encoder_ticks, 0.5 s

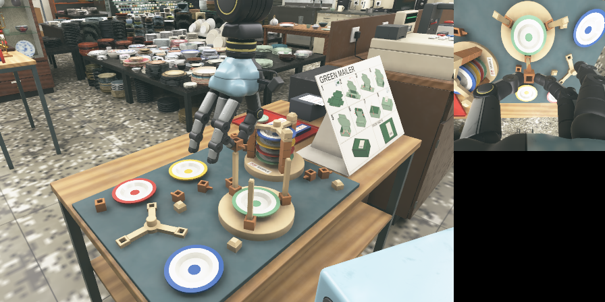R joints 6 32 20 116 -13 35 -92, 629 119 187, -1 5 -100, -41 91 5, 16, tips 0 -22 175, 30 95 176, 0 18 177, -30 95 176. Torso joints 535. Camera 54 342 480, 83 -29 -47, -33 -94 0
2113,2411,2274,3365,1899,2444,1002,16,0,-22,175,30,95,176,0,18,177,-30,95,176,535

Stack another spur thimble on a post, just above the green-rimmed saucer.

2103,2433,2264,3367,1889,2421,1011,2,0,-9,170,30,94,176,0,-1,169,-30,94,176,535
